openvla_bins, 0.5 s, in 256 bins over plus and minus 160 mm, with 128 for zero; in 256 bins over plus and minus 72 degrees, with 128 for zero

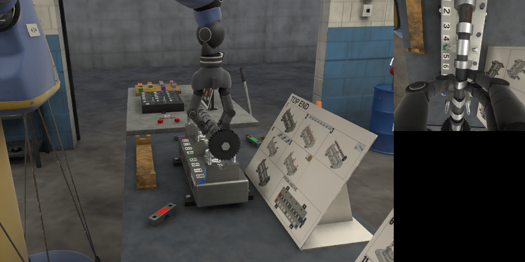R 43 -10 1031, 2 95 31, 98 -8 16, 15, tips 0 -20 175, 15 17 178, -15 17 178. Base. Camera 513, -2 -95 -31

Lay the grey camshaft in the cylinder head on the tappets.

129 144 132 128 129 129 1 128 128 128 128 128 128 128 128 128 128 128 128
